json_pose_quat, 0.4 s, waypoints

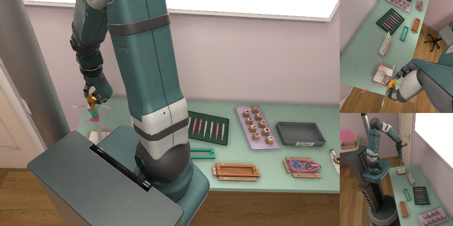R 180 393 283, -17 58 -80, 22 -76 -60, 18, tips 15 24 124, 16 68 126, 7 45 63. Base. Camera -183 -164 872, 58 37 -72, 59 -81 6
{"arm": {"position": [0.180, 0.393, 0.283], "rotation": [0.316, -0.938, -0.134, 0.044], "gripper": 0.018, "thumb": [0.015, 0.024, 0.124], "index": [0.016, 0.068, 0.126], "middle": [0.007, 0.045, 0.063]}, "base": [0.000, 0.000, 0.000]}

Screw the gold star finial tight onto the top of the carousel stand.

{"arm": {"position": [0.178, 0.393, 0.283], "rotation": [0.319, -0.948, 0.003, -0.002], "gripper": 0.003, "thumb": [0.019, 0.042, 0.119], "index": [0.018, 0.050, 0.120], "middle": [0.007, 0.044, 0.064]}}
